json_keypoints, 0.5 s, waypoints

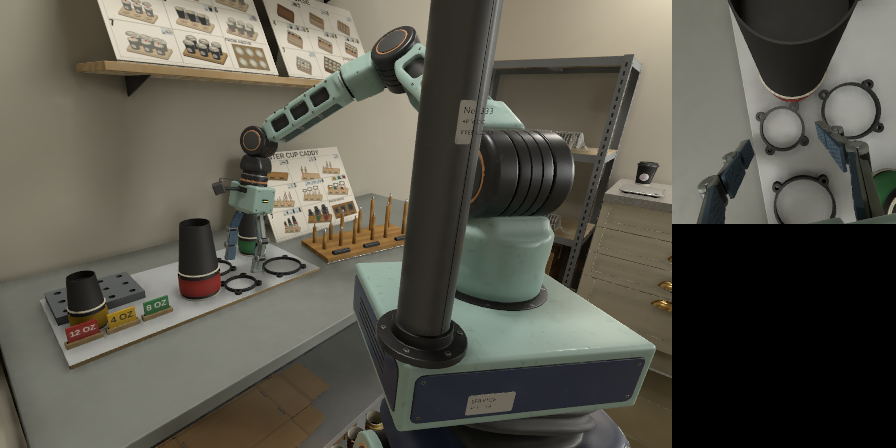R 450 359 72, -14 16 -98, 75 66 0, 91. Camera -369 276 445, 93 -16 -33, -16 -99 4
{"arm": {"points": [467.1, 339.7, 189.5, 408.1, 322.1, 72.5, 491.8, 395.2, 72.1]}}

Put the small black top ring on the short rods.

{"arm": {"points": [456.8, 348.0, 149.9, 398.8, 329.1, 32.6, 480.6, 404.4, 32.7]}}
